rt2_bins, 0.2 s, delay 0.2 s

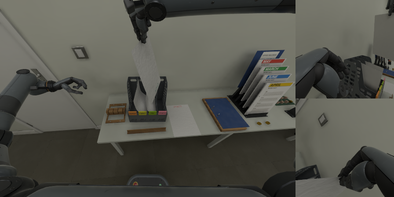R 572 27 608, 27 -10 -96, 80 57 17, 0, tips 14 42 123, 24 49 124, 6 45 64, -14 43 56. L 569 407 331, -16 -80 -57, -81 44 -39, 22, tips 16 -27 123, 25 -66 124, 6 -66 125, -13 -40 66. Base. Head 1 48. Camera 129 1 743, 67 1 -74, 1 -100 0

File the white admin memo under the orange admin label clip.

0 132 150 128 128 128 128 255 128 128 128 128 128 128 128 128 128 128 128 128 128 128 128 128 128 128 196 128 128 128 128 128 128 128 128 128 128 128 128 128 128 128 128 128
